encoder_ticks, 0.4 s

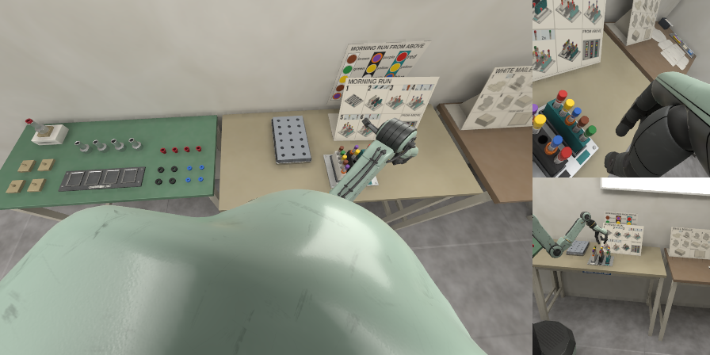R joints 17 21 114 -15 -99 17, 613 -204 225, 0 -1 -100, 74 -67 1, 13, tips 19 34 148, 21 79 150, 8 53 89, -13 48 79. Torso joints 745. Base. Camera 85 27 853, 39 19 -90, 44 -90 0
2245,2282,3345,1876,918,2245,13,19,34,148,21,79,150,8,53,89,-13,48,79,745,0,0,2048

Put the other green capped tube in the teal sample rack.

2256,2276,3375,1905,898,2210,13,19,33,148,20,78,150,8,53,89,-13,48,80,745,0,0,2048
